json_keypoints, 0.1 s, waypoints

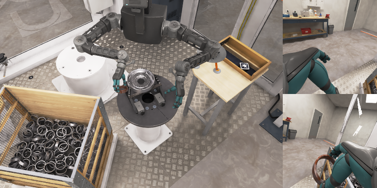R 568 -19 703, 46 22 -86, 88 -25 40, 82, tips 14 -2 124, 24 95 126, 6 94 125, -10 43 56. L 619 335 755, 34 -47 -81, -77 -64 5, 96, tips 15 13 123, 24 -106 124, 6 -107 125, -10 -40 66. Base. Camera 1367 374 1908, -54 -17 -83, -26 97 -3
{"right": {"points": [513.5, -45.0, 806.6, 523.6, -6.1, 682.7, 612.9, -31.8, 723.5], "thumb": [13.9, -2.3, 124.3], "index": [23.5, 94.6, 125.7], "middle": [5.8, 93.9, 125.4], "ring": [-10.1, 43.1, 55.9]}, "left": {"points": [578.5, 391.9, 852.3, 574.2, 298.1, 757.6, 663.5, 372.0, 751.6], "thumb": [14.8, 12.8, 122.8], "index": [24.0, -106.1, 124.1], "middle": [5.8, -106.8, 125.0], "ring": [-9.8, -40.2, 65.7]}, "base": [0.0, 0.0, 0.000]}

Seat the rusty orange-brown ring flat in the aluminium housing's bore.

{"right": {"points": [514.4, -45.4, 807.1, 530.4, -8.8, 686.0, 607.0, -29.3, 720.9], "thumb": [15.9, 22.1, 125.5], "index": [23.0, 81.3, 126.6], "middle": [6.0, 83.5, 124.3], "ring": [-10.0, 42.2, 55.9]}, "left": {"points": [578.9, 391.8, 853.3, 574.8, 298.1, 758.6, 664.1, 372.0, 752.6], "thumb": [15.4, 13.1, 123.1], "index": [23.9, -106.1, 124.1], "middle": [5.7, -107.7, 125.1], "ring": [-9.8, -40.2, 65.8]}, "base": [-68.1, 53.6, -0.059]}
